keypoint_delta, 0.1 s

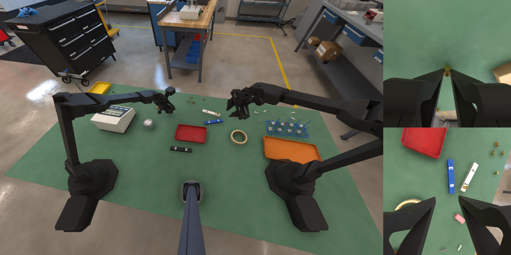R 202 512 454, -23 94 24, -18 -28 94, 36. L -146 636 576, 22 93 28, -80 1 60, 11. Head 0 55. Camera 1508, 0 82 57, 100 0 0

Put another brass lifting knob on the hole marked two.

R491498506496499490488504480 L499483497504500498495501503
